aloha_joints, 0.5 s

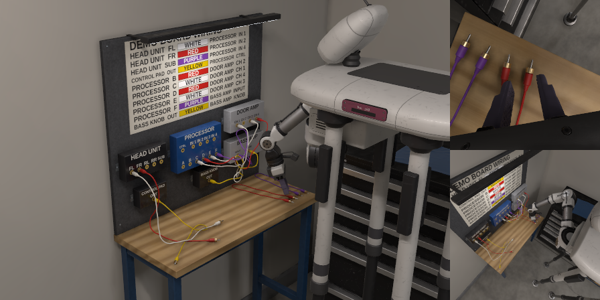R joints 66 113 -131 110 100 -66 173, 587 -248 57, -27 -22 -94, -63 78 0, 31. Torso joints 670. Camera -781 1483 1117, 65 -66 -38, -71 -71 0
[1.149, 1.980, -2.286, 1.919, 1.750, -1.148, 3.014, 0.28, 0.670]

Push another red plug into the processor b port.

[1.025, 2.007, -2.466, 1.899, 1.793, -0.989, 3.010, 0.28, 0.669]
